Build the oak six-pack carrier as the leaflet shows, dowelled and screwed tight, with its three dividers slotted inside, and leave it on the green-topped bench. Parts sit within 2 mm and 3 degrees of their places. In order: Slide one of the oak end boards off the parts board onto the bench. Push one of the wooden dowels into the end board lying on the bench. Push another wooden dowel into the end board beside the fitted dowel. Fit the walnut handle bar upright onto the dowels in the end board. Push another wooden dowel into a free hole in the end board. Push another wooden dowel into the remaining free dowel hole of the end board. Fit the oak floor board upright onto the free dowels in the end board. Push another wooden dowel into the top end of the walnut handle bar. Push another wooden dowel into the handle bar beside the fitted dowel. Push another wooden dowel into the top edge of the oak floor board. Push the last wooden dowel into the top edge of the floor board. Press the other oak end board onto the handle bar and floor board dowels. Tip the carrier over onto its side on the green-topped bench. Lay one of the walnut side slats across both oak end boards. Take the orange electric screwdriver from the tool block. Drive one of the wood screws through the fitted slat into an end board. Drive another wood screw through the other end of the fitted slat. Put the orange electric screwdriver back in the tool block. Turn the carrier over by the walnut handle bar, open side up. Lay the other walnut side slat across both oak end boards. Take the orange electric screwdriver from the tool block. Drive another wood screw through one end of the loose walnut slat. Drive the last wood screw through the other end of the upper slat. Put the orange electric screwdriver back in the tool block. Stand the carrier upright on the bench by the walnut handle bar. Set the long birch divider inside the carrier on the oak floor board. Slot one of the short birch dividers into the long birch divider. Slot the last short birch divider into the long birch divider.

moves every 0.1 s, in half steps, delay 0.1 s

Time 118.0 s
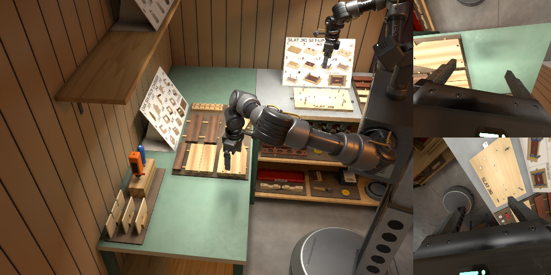C539 R650731681500600500543500590110e704637656 L518754523500600500457500410110e544668470

hold
R500496500 L500496500
R500484500e500486500 L500486500e500486500
R500468500e500468500 L500470500e500470500
R500454500e500454500 L500454500e500454500
R502444499e500448497 L502444499e502448499
R502440499e501446494 L502438499e503444500
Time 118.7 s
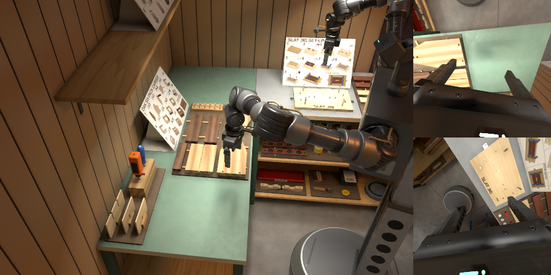C539 R650726681500600500543500590110e704632655 L518749523500600500457500410110e545663470

R500444500e500448497 L500444500e502448499
R500454500e498454501 L500452500e500452500
R500454500e500454500 L500454500e500454500
R500454500e500454500 L500454500e500454500
R500452500e500454500 L500454500e500454500
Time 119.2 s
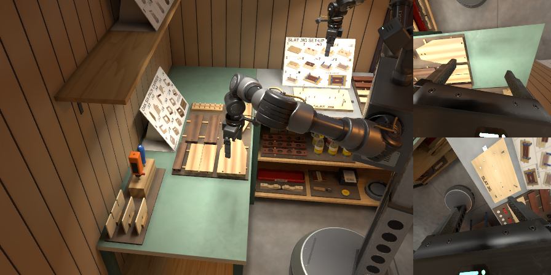C539 R650712681500600500543500590110e704618655 L518735523500600500457500410110e545649470

R500456497e498454501 L500456500e500454500
R500456497e498454501 L500454500e500454500
R500458500e500456503 L500456500e500456500
R500466500e499460506 L500466500e497462500
R500480500e499474506 L500482500e497476500
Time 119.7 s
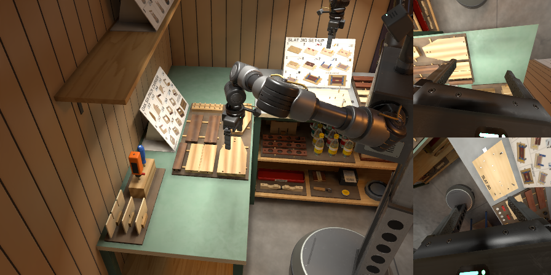C539 R650701681500600500543500590110e704607655 L518724523500600500457500410110e545638470

R500494500
hold
L500498500
hold
hold
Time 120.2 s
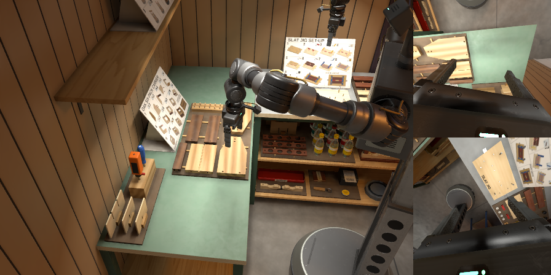C539 R650700681500600500543500590110e704606656 L518723524500600500457500410110e544637470

B500500503
B500500514
B500500532
R496498498 L498500494 B500500547
B500500551
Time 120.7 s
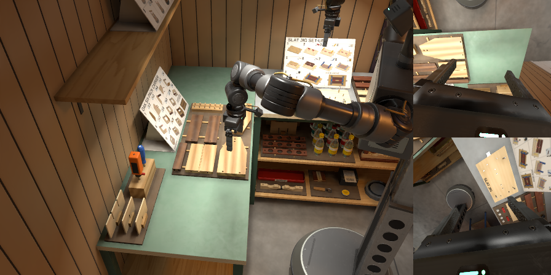C539 R638700679500600500536500593110e694606657 L519723512500600500464500407110e549637460

R495496493 B500500544
B500500528
L503498505 B503500513
R509504509 L505496511 B510500513
R503504508 L501498509 B521500525
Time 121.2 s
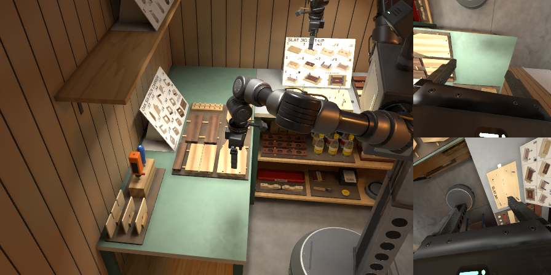C539 R621699674500600500527500596110e679606659 L520722495500600500473500404110e554637448

B532501541
R481500494 B542502554
L485510489 B550503565
R487498492 B556504571
L501500494 B559504575
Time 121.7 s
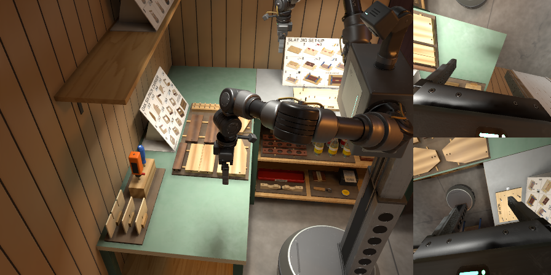C539 R569700664500600500507500600110e629606661 L506723469500600500493500400110e550637429

B560504575
B558504574
B556504572
B550503563
B542502552
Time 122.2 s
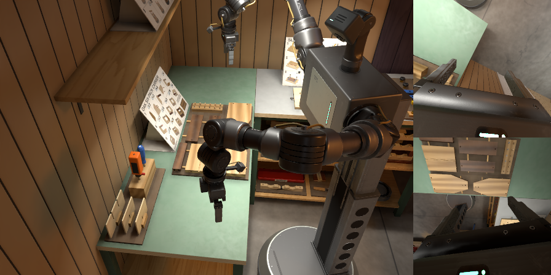C539 R507700636501600500481500598110e567606649 L497723431500600500519500402110e550637404

L504498502 B532502541
R512498506 B521501527
L509492509 B509501511
R512498511 L507492510
hold
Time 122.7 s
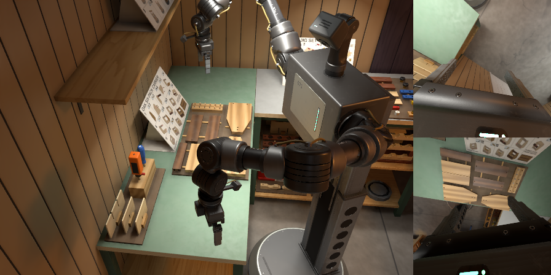C539 R489700623501600500473500596110e547606641 L495723418500600500527500404110e551637396

hold
hold
hold
hold
hold
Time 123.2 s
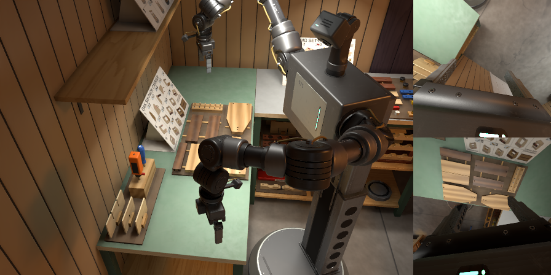C539 R490700624500600500473500596110e548606641 L496723418500600500527500404110e551637397

hold
hold
hold
B500500500
R499500498
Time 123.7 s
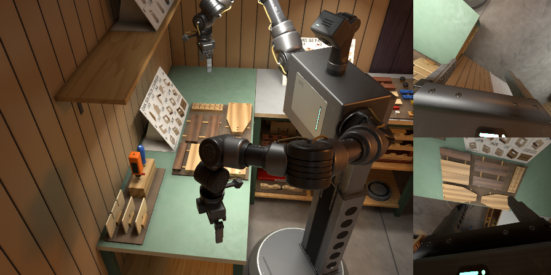C539 R490700624500600500473500596110e548606641 L496723419500600500527500404110e551637397

R502502503500496500500
R505506511498492501500
R507510517498488501500
R506514523500486503500
R508518526500480503500
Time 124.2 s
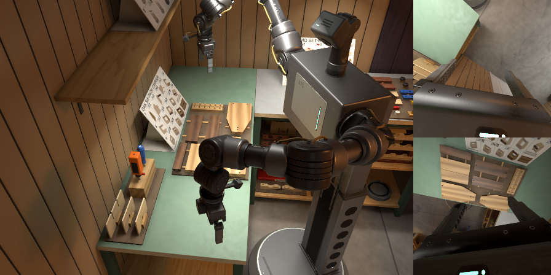C539 R491701626500600499467500594110e548607643 L496723419500600500528500404110e551637397

R512522531500476503500e516522530
R514528534500472503500e517528535
R518534536500468503500e517532537
R520540539500462503500e519536538
R522544538500458503500e520540539
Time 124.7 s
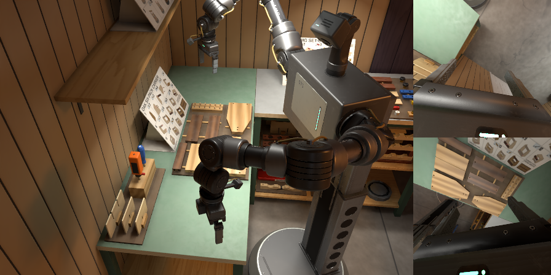C539 R494708634497600498447500585110e552612650 L496723419500600500528500404110e551637397

R524550537500454503500e519544541
R526556533500448503500e517548542
R528564529500444503500e517554542
R529570524500440503500e514562541
R532574517500434503500e513566540
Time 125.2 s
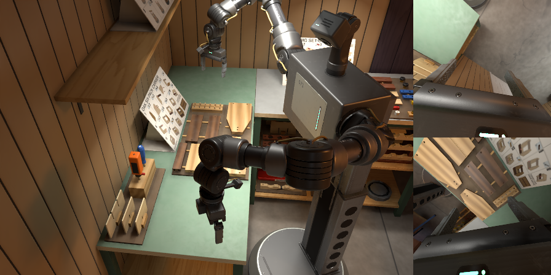C539 R501723643496600495414499551110e558626662 L496723419500600500528500404110e551637397

R532578511500430500500e508572539
R532580504500426500500e504572534
R531584495498422501500e502576530
R530584486500418503500e500576527
R528584478498414504500e493578522
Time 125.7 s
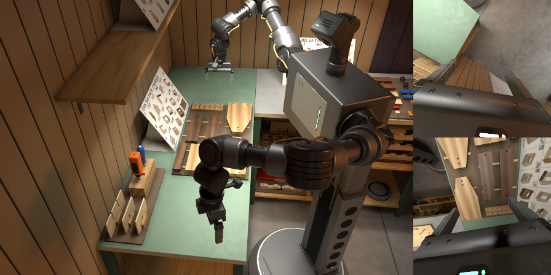C539 R507740644499600493400499499110e559640669 L496723419500600500527500404110e551637397

R525584470497410502500e487580519
R523582464497408502500e479582512
R522578458498406504500e476578507
R519574455498404504500e473574504
R519568450498402504500e467574499
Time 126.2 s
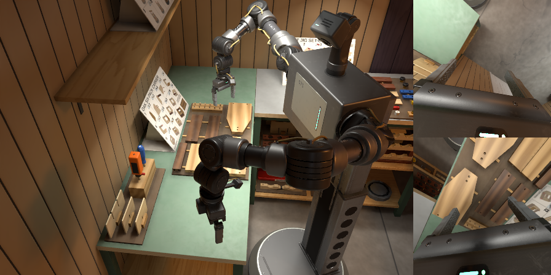C539 R513760636503600491428495430110e556659673 L496723419500600500527500404110e551637397

R515562448497402507500e465570495
R511556446497404507500
R509552447497404507500
R508546448497406507500
R506540449499408506500e458548483
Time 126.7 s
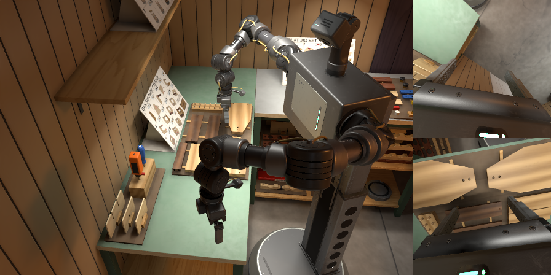C539 R516775622505600492509492401110e546679670 L496723419500600500528500404110e551637397

R503534452500410507500e454540476
R499528454500414507500
R501526460500418507500
R501522463502424506500e462526478
R499518467502428506500
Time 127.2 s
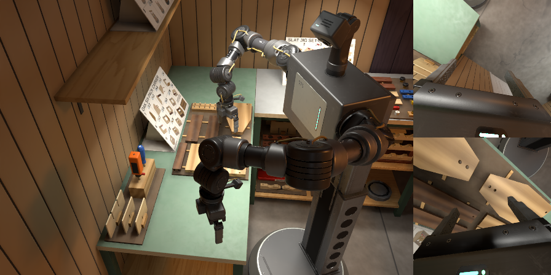C539 R517783612504600496572494431110e536688665 L496723419500600500527500404110e551637397

R495514469502436506500
R496512473501442504500e472518478
R495510476502450503500e470508482
R496506481502456503500
R497504485502464503500
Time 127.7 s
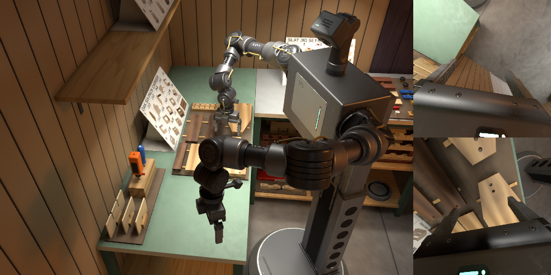C539 R516786605502600499596498472110e528691659 L496723419500600500527500404110e551637397

R498504490502472503500
R498502494501480502500
R499502496501488502500
hold
hold
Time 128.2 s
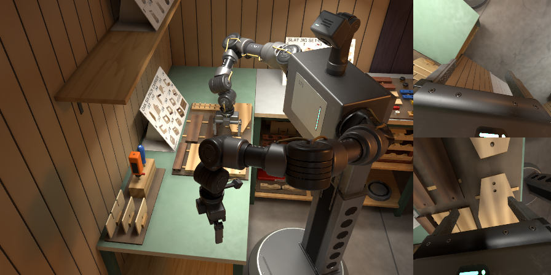C539 R515786604500600500599500487110e526693658 L496723419500600500527500404110e551637397

hold
R509506499
R520516498
R537532496
R547542494
R544538493
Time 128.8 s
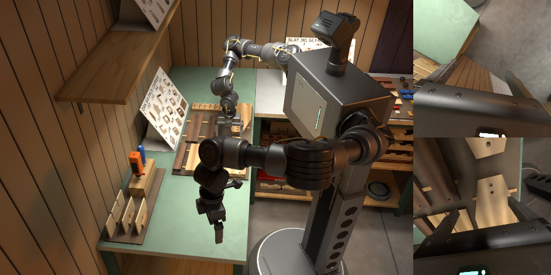C539 R520790603500600500599500487110e527696657 L496723419500600500528500404110e551637397

R531526495
R516514498
hold
hold
hold
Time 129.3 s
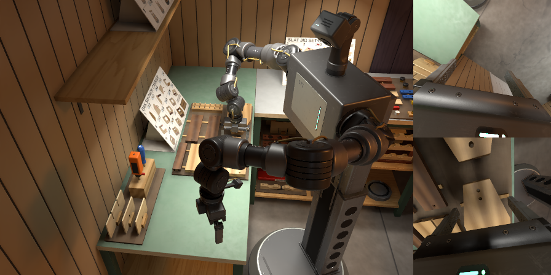C539 R525795602500600500599500487110e528698657 L496723419500600500528500404110e551637397

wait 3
R500508500
R499520498500502500500
R499532498
R498536497
R499534498e495512493
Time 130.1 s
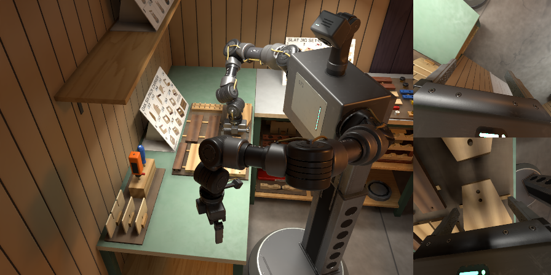C539 R525798602500600500599500486110e528700657 L496723419500600500527500404110e551637397

R499528498
R499516498
hold
hold
R500498500498500501460
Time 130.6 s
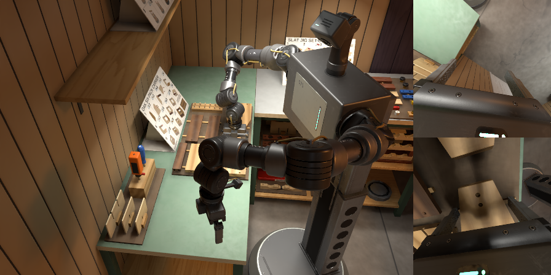C539 R525804602500600500599500486110e527702655 L496723419500600500527500404110e551637397

R500498500498500501460
R500500500500500500460
R500500500500500500490
R500500500500500500490
R500500500500500500490
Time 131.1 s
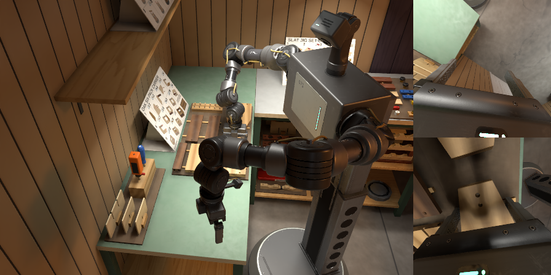C539 R525804602500600500599500486099e528702656 L496723419500600500527500404110e551637397

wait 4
R499492488 L501502502501510502460
R498484472 L503504505502524503460
R493484441 L507508510502546506460
R488488418 L509510513501566509500
R486492400 L512514516502578510460
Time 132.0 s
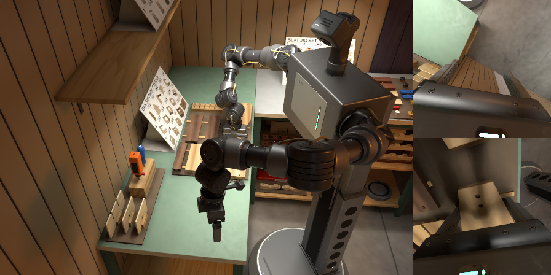C539 R524802595500600500599500486099e521706649 L497724420497600501507501400089e553637395

R485494396 L511514519502584510460e518496485
R485496396e425528394 L514514520501584512460e518494487
R486496397e423512388 L515512521499584513460e520494486
R486496400e424494382 L518512522498584514462e518500485
R487496399e431486378 L518514522496584515500e517502483
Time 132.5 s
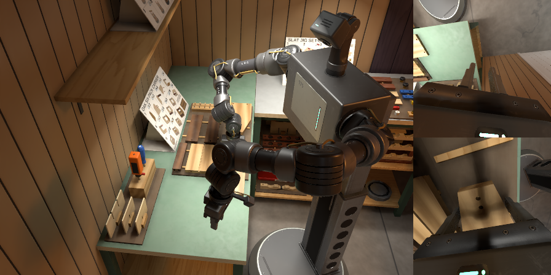C539 R521801573500600500599500486098e507712629 L499727425491599505447500415024e556636392

R485494398e441482378 L517514520496584515500e517502483
R485494398500498500500e450480381 L517514520494584516500e517502486
R477494401500492500500e459476387 L518512522493582517500e517502486
R469496404498486501500e470478399 L519512523491584519500e516504484
R454496415498476501500 L518512522491582519500e515512482
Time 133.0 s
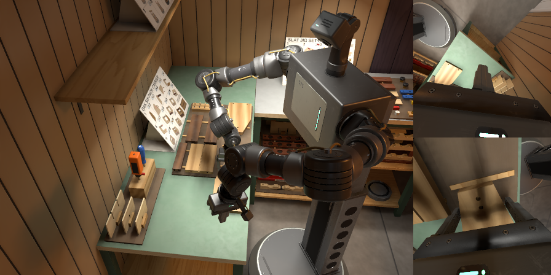C539 R516801547500600500599500489098e492707595 L504730430482598510404485476000e561637388

R444496424500466500500 L518514522489582520500e514528475
R436496440500460500500 L518512522489580520500e514526478
R437498452498460501500 L517512520489574520500e511518485
R437500463498458501500 L512508516492560516500
R439498469498458501490 L508506511492540510500
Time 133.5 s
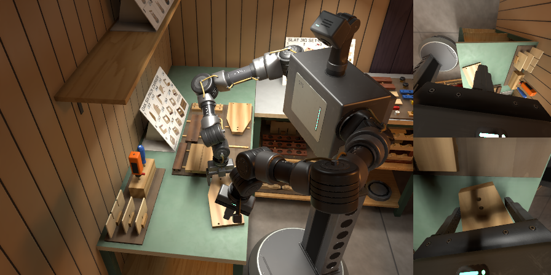C539 R504801532501600500599499515097e490703584 L507733435476596515411472535000e563641384

R439500472498458501500 L505502507496520505500
R439498472500458500500
R438498471500458503500
R438498468500458503500 L502500499500500500500
R438498471500458503500
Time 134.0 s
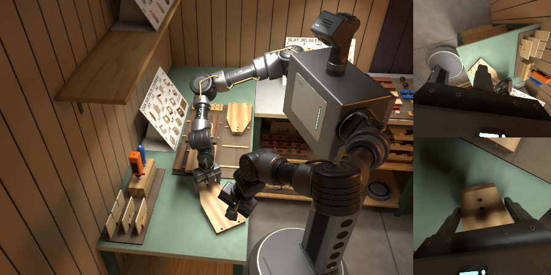C539 R489801525501600500588499548096e489699577 L508734437474595517420469552000e564642383

R438500471498458501500
R439504472498458501500
R444512473498462501500
R464524484500474503500
R484534492
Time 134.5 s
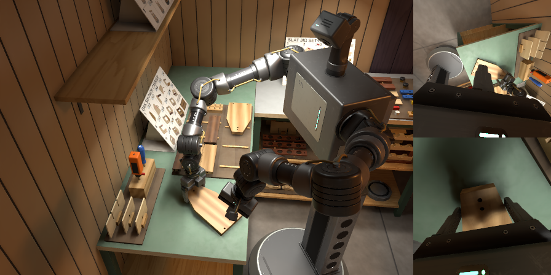C539 R473803517501600500564499577095e490698563 L509734436474595517420469552000e564642383

R497532500500498503490
R500522500
R501510502500500500500
hold
hold
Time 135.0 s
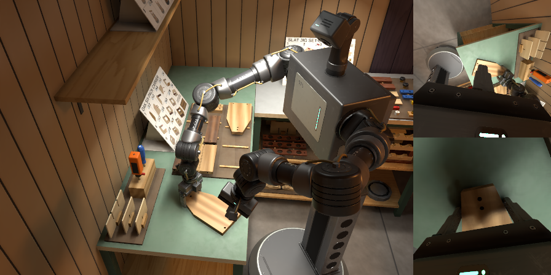C539 R472808517500600500562500578094e491701561 L509734436474595517420469552000e564642383

hold
hold
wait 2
R502502499500500500517
hold
hold
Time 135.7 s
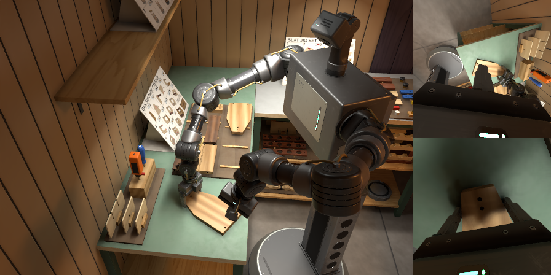C539 R472808517500600500562500578099e491701561 L509734436474595517420469552000e564642383

hold
hold
hold
R501492502
R501476502
R507454507500504500460
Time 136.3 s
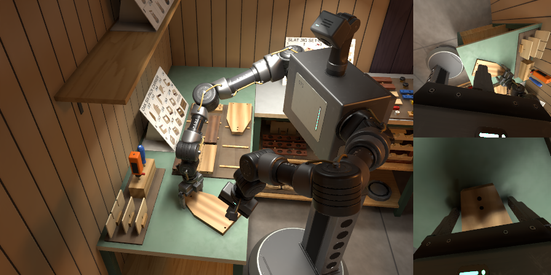C539 R473808517500600500562500578110e491701562 L509734436474595517420469552000e564642383

R521432519498510501460
R542432539496520501460
R564446555494530502460
R577470568492538503460
R583482573492540503460
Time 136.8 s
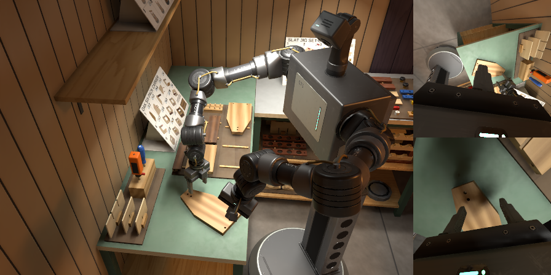C539 R481794524498600497573503568069e487693576 L509734436474595517420469552000e564642383

R585486572491542501460
R584484570493542500473
R578486572493542500500
R570488575492540503500
R560490578492540503500
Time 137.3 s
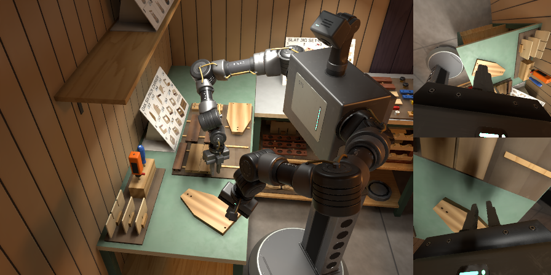C539 R502790543493599491593509536020e490695602 L509734436474595517420469552000e564642383

R550490582492542503500
R537492584494542502500e528496588
R524492586494540502500e536492597
R512494587492540503500e549492607
R504496593492540503500e563490617
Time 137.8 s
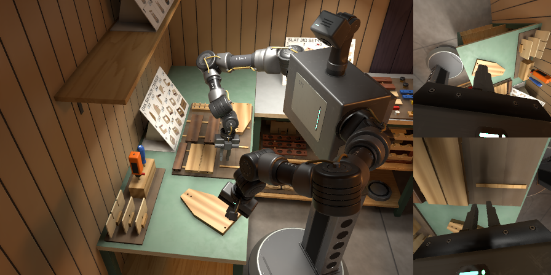C539 R510788561488599489599513505020e495695619 L509734436474595517420469552000e564642383

R492498596492542503500e573484620
R479498598492540503500e582478616
R472500598492540503500e589476609
R467500599492540503500e590472596
R463500600492542503500
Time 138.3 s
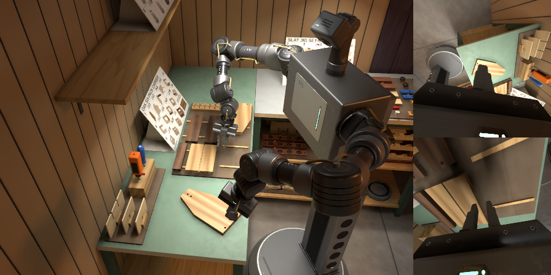C539 R506788587481597488593514468020e517690651 L509734436474595517420469552000e564642383

R463502600492540503500
R461500601491540504500
R462500603491542504500
R462500603492542503500
R464502601492542503500
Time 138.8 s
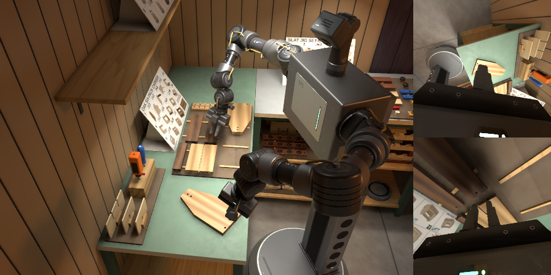C539 R497788609475596489579514440020e533684664 L509734436474595517420469552000e564642383

R464500601493540505500
R462500603493540505500
R462500603492540503500
R462500603492542503500
R462500603492542503500
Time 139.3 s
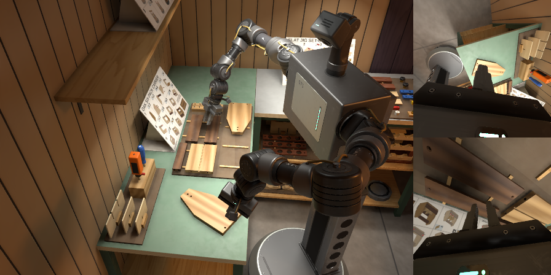C539 R488788634469595492554511416020e544680669 L509734436474595517420469552000e564642383

R464500601493542505500
R464500601493540505500
R463500604493542505500
R465500603492542503500
R464502601492542503500
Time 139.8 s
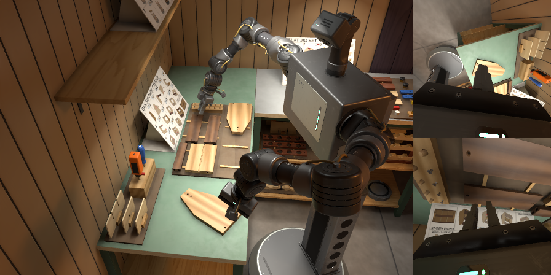C539 R479788661465594498518505402020e547679671 L509734436474595517420469552000e564642383

R462502603493540505500
R465504603495538503500
R473512600495534503500
R484522592497526502500e467522484
R494528575498514501500
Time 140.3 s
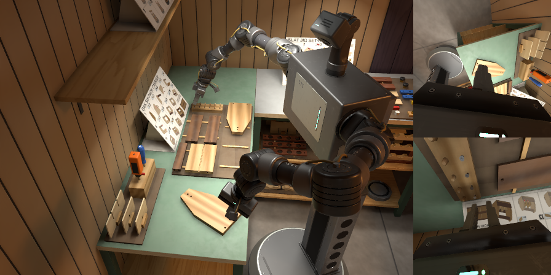C539 R472790683463593504490500400020e543682669 L509734436474595517420469552000e564642383

R498526556500506500500
R504520534
R503510515
hold
R500500500
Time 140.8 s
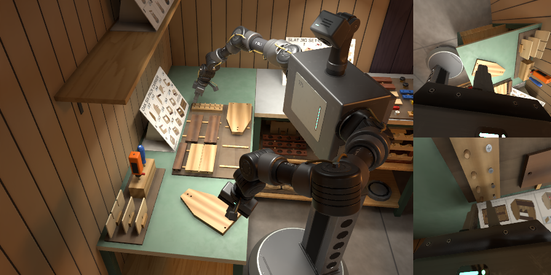C539 R472795693463593505486499401020e538687666 L509734436474595517420469552000e564642383

hold
R500500500
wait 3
R499510498
R496520498
R496528498
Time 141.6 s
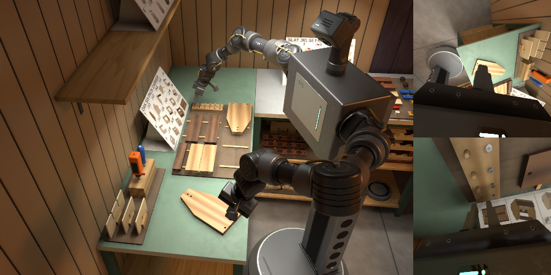C539 R471796693463593505486500401020e536688665 L509734436474595517420469552000e564642383

R497524500501500502500
R498516497
hold
hold
R502498499500500500480
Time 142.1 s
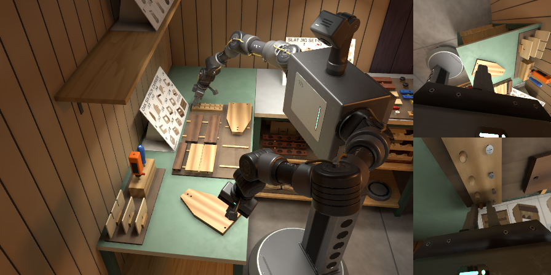C539 R471800693462592505486500401020e535691664 L509734436474595517420469552000e564642383

R500500500
hold
hold
hold
hold
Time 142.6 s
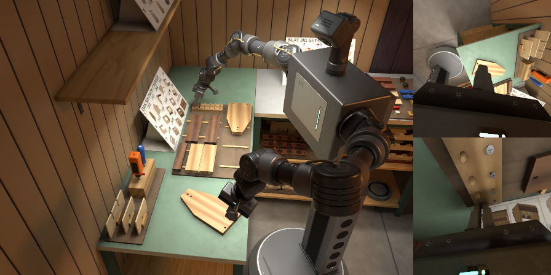C539 R471800693462592505486500401007e535691664 L509734436474595517420469552000e564642383

hold
R500484500
R500466497
R500446486500494500500
R500442466500488500500
